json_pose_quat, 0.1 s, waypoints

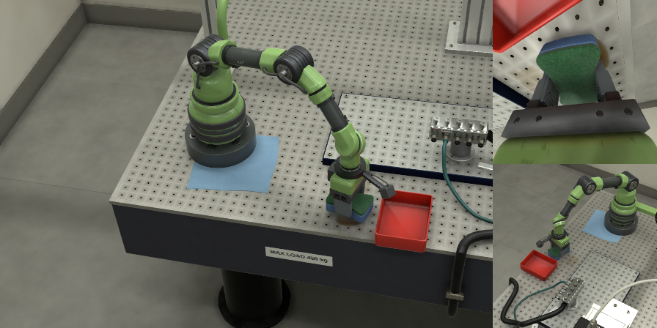R 355 -161 27, 0 0 -100, -28 -96 0, 52. Camera 560 -1381 1343, -25 68 -69, 96 26 -8
{"arm": {"position": [0.355, -0.161, 0.027], "rotation": [0.000, -0.990, 0.141, 0.000], "gripper": 0.052}}

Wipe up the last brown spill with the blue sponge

{"arm": {"position": [0.311, -0.195, 0.020], "rotation": [-0.002, -0.990, 0.141, -0.001], "gripper": 0.049}}
